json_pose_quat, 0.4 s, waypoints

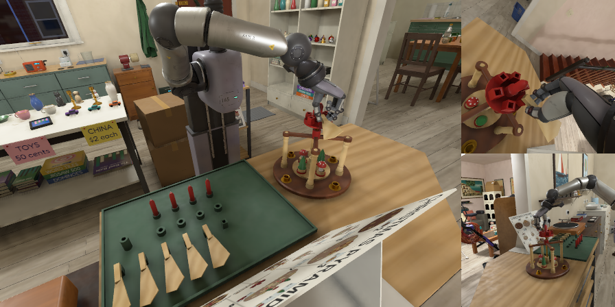R 491 103 229, -1 1 -100, 50 87 1, 10, tips 13 25 105, 20 49 106, 6 48 106, -9 36 49. Base. Camera 869 -360 485, -76 35 -54, 46 89 -7
{"arm": {"position": [0.491, 0.103, 0.229], "rotation": [0.004, -0.256, -0.967, -0.004], "gripper": 0.010, "thumb": [0.013, 0.025, 0.105], "index": [0.020, 0.049, 0.106], "middle": [0.006, 0.048, 0.106], "ring": [-0.009, 0.036, 0.049]}, "base": [0.000, 0.000, 0.000]}

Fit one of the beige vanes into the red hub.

{"arm": {"gripper": 0.032, "thumb": [0.013, 0.016, 0.105], "index": [0.020, 0.062, 0.106], "middle": [0.005, 0.062, 0.106], "ring": [-0.009, 0.035, 0.053]}}
